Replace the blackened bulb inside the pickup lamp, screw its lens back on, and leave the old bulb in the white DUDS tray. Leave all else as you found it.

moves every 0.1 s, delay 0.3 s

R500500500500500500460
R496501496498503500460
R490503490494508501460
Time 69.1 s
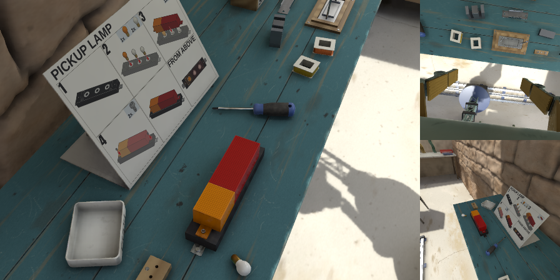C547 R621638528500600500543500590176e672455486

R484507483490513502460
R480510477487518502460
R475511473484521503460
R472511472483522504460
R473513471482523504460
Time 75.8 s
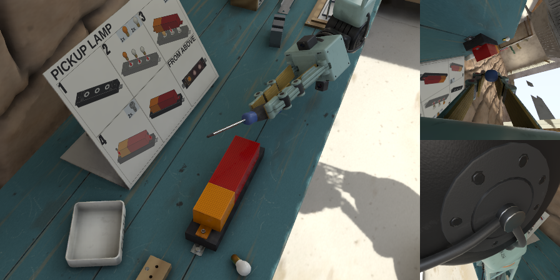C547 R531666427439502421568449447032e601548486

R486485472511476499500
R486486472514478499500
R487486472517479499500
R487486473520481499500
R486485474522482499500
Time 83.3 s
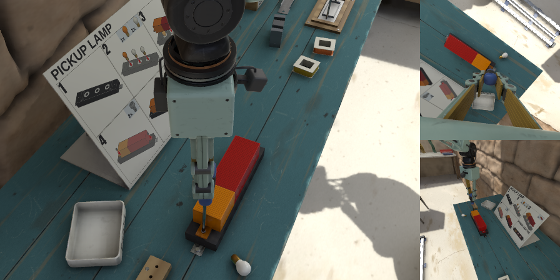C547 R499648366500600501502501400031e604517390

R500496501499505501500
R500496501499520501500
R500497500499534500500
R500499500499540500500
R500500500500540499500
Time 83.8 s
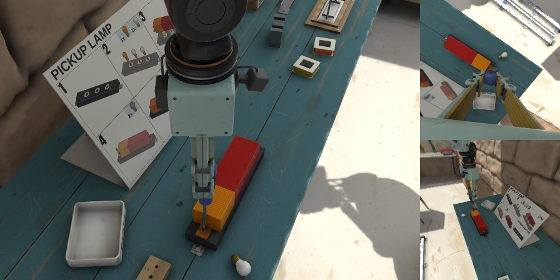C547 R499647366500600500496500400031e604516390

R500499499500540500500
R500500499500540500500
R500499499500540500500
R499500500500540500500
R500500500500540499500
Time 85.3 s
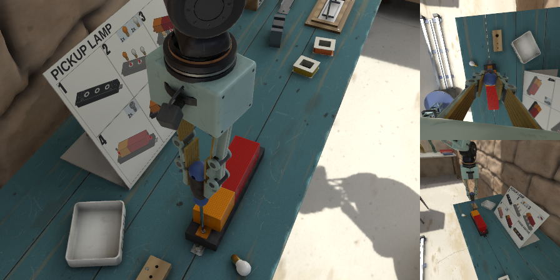C547 R498647366500600500427500568031e604516391

R499500501500541500500
R499500501500541500500
R500500501499541500500
R500500500499540500500
R500499500500540500500
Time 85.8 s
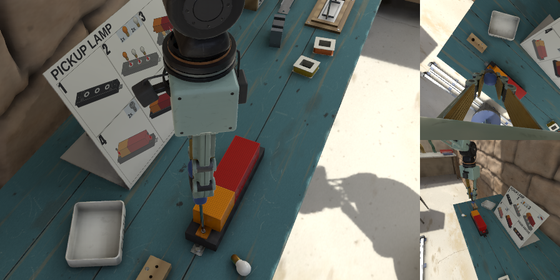C547 R498647366500600500502500600031e604516391

R500500501500541500500
R500500501500540500500
R500499501500540500500
R500500500500540500500
R500500500500541500500
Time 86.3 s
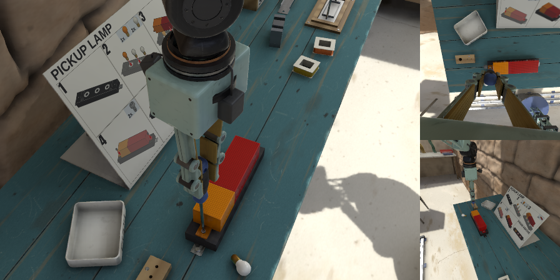C547 R498647366500600500565500576031e604516391

R501500501500541500500
R501500501500537500500
R500503500
R500506500500499500500
R500505500500479500500
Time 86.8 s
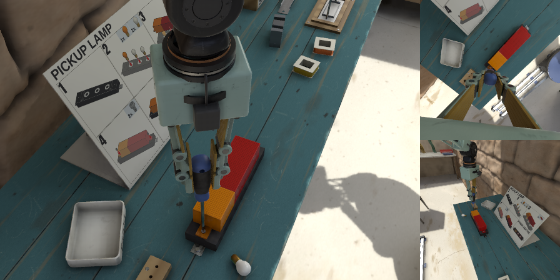C547 R498647367500600500600500510031e604516391

R500502500500466500500
R500502499500460500500
R500502499500459500500
R500502499500458500500
R500502499500458500500
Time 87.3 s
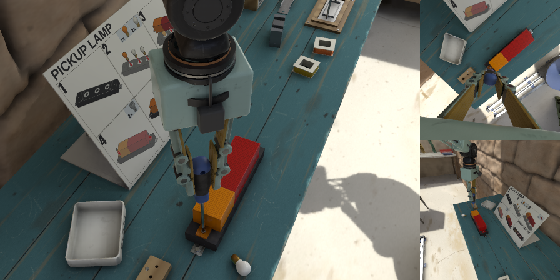C547 R498648367500600500594500534031e604516391

R500502499500459500500
R501502500500459500500
R500502500500459500500
R500502500500459500500
R501502499500459500500
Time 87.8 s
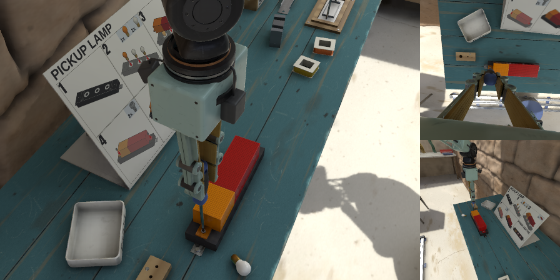C547 R498648366500600500544500590031e604517391

R501502499500459500500
R501502500500459500500
R500502500500459500500
R501502500500459500500
R501502500501460500500
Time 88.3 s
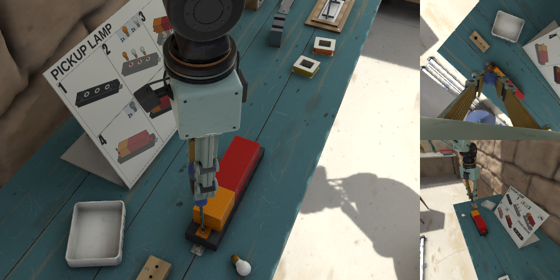C547 R498648366500600500470500595031e604516391

R501502500501459500500
R500502500500459500500
R500502501500459500500
R500502501500459500500
R501502500501459501500
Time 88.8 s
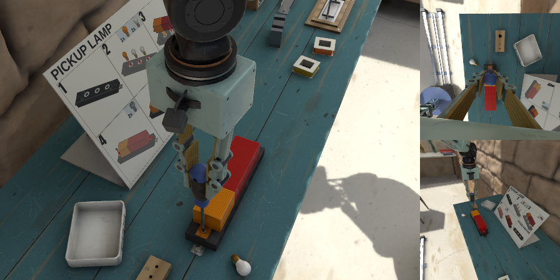C547 R498648366500600500413500549031e604516391

R500502500501460501500
R500502501500459500500
R499502501500459500500
R500502501500459501500
R500502500501459501500
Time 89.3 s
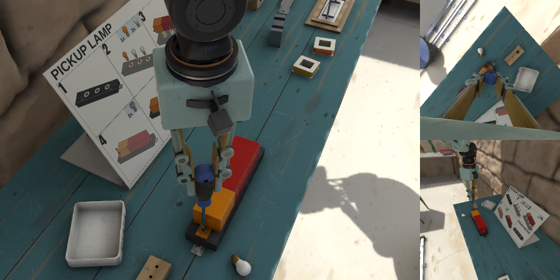C547 R499648366500600500403500476031e604516391

R499502500501459500500
R499502500500460500500
R500502501500459501500
R500502501500459501500
R499502500500461500500
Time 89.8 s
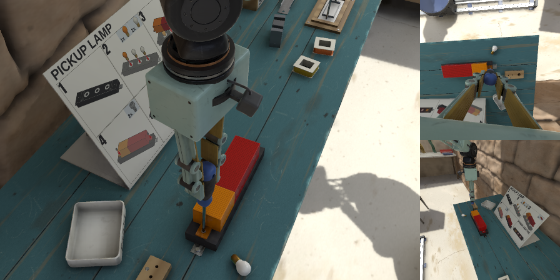C547 R498648366501600500446501416031e604517391

R499502500500474500500
hold
hold
hold
R500499500
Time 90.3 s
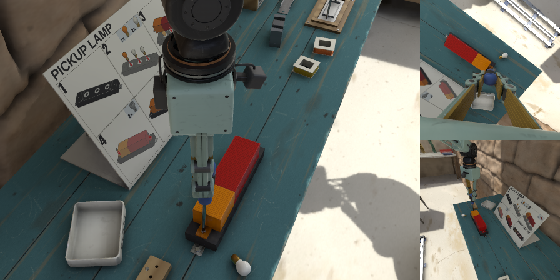C547 R498648367501600500504500400031e604517391

R500496500500503501500
R501496500500517501500
R501497500500532500500
R500500499500539500500
R500500499500540500500
R500499499500540500500
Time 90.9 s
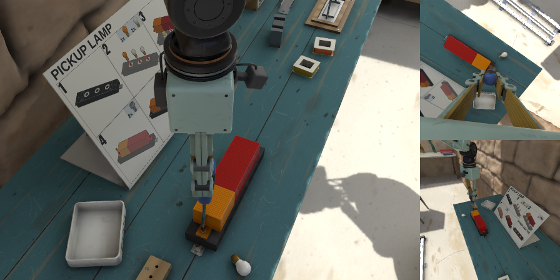C547 R499647367500600500493500400031e604515391

R500500500500541500500
R500500500500540500500
R500500499500540500500
R500499499500540500500
R500500499500541500500
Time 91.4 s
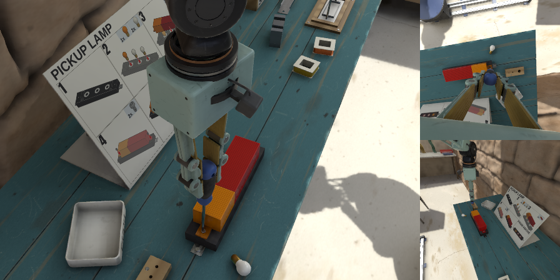C547 R499647366500600500426500432031e604515391

R500500500500541500500
R499500500500540500500
R499499500500540500500
R500499500500540500500
R500500500500541500500
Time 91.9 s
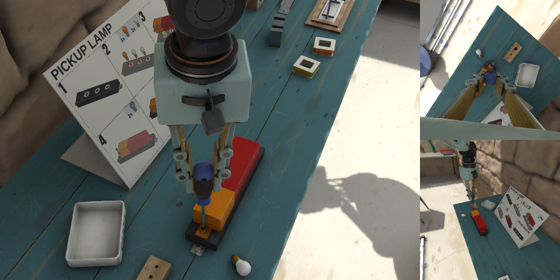C547 R499647366500600500400500502031e604515391

R499500500500541500500
R499500500500540500500
R500500500500540500500
R500500500500541500500
R499500500500541500500
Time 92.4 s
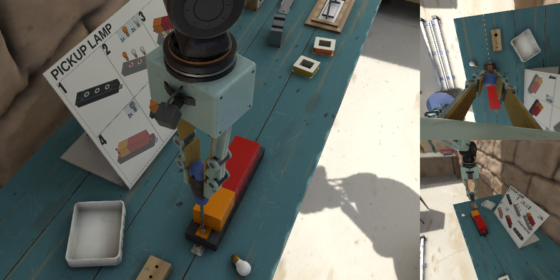C547 R498647366500600500429500571031e604516391

R499499500500540500500
R500499500500540500500
R500499501500541500500
R500500501500541500500
R500500500500540500500
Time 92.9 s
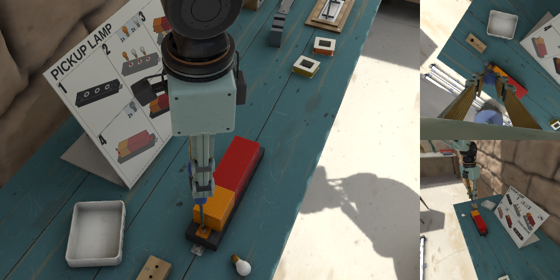C547 R498647366500600500498500600031e604517391

R500500500500540500500
R500499501500541500500
R500499501500541500500
R500499500500541500500
R500500500500540501500
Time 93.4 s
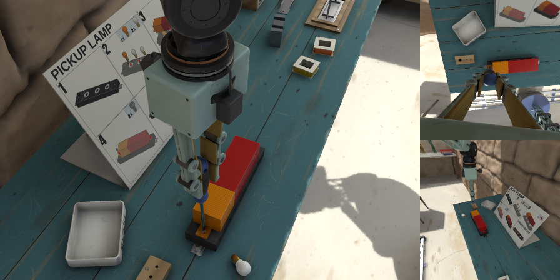C547 R498647366501600500568499574031e604517391

R500500501500538501500
R500502501500524500500
R500506500500503500500
R500507499500482500500
R500503499500467500500
